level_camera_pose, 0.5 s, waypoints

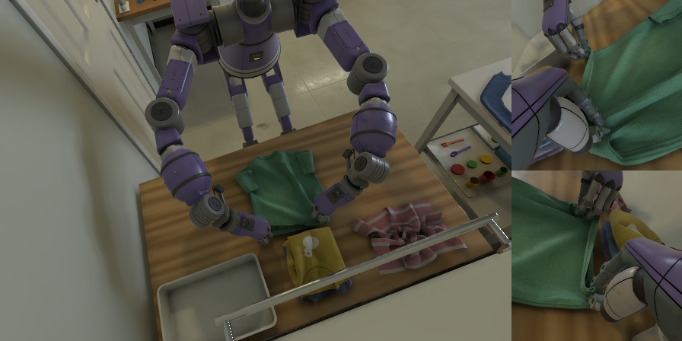R -82 843 262, 7 100 -1, 98 -7 -17, 0, tips 16 49 121, 22 59 127, 3 54 124, -13 50 122. L 112 844 327, -5 100 -2, 89 5 45, 0, tips 13 -47 120, 19 -57 125, 4 -57 124, -13 -52 121. Base. Camera 872, -10 86 50, 99 11 0
R479711316507600499598493483000t500500500i500500500m500500500r500500500 L528711332495600498589505545000t500500500i500500500m500500500r500500500 B500500500

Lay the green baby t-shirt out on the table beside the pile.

R481707316512599498598488485000t503521489i497477490m502492496 L528708332495600498589505545000t506479489i500518492m500507497r501504498
